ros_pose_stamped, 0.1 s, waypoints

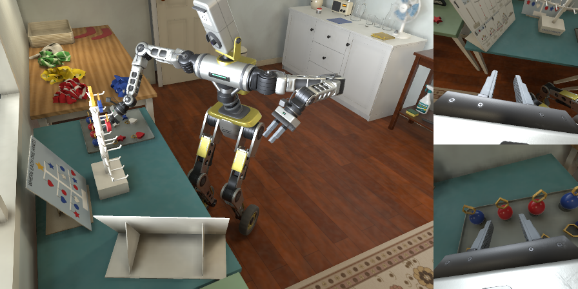R 380 -582 65, 71 -41 -57, -50 -87 0, 56. L 321 364 317, 59 -37 -72, -58 -81 -5, 36. Base. Camera 1339 730 1026, -70 -42 -58, -53 85 2
right_pose: {position: {x: 0.3800, y: -0.5824, z: 0.0650}, orientation: {x: 0.857, y: -0.229, z: 0.445, w: 0.122}}
right_gripper: {position: 0.0557}
left_pose: {position: {x: 0.3208, y: 0.3644, z: 0.3169}, orientation: {x: 0.880, y: -0.290, z: 0.365, w: 0.092}}
left_gripper: {position: 0.0359}
base: {forward: 0.0000, left: 0.0000, turn_left: 0.000}

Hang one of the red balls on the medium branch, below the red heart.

right_pose: {position: {x: 0.4062, y: -0.5950, z: 0.0441}, orientation: {x: 0.858, y: -0.225, z: 0.446, w: 0.120}}
left_pose: {position: {x: 0.3209, y: 0.3643, z: 0.3169}, orientation: {x: 0.880, y: -0.291, z: 0.365, w: 0.092}}
